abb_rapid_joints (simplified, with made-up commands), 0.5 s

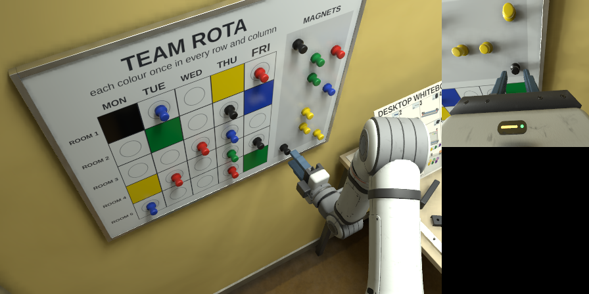R joints 13 53 124 -33 -87 -88, 661 -15 985, 94 33 -1, -1 1 -100, 35. Torso joints 576. Camera 19 246 1880, 63 -5 -78, -13 -99 -4
MoveAbsJ [13.0,53.4,123.6,-32.6,-87.1,-87.6], v10, fine, tool0;
g_MoveTo 35.2;
Set_torso [576.3];

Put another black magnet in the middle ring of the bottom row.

MoveAbsJ [11.5,53.7,121.2,-31.0,-85.2,-86.6], v20, fine, tool0;
